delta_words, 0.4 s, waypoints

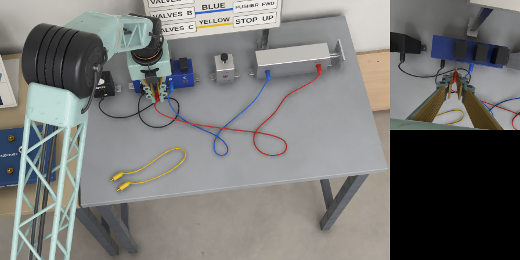R -188 1503 831, 1 100 -2, 99 0 13, 12. Camera 2426, -4 90 42, 100 4 0

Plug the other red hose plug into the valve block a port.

R left 1 down 10 away 13 tipaway 1 cw 1 close 12
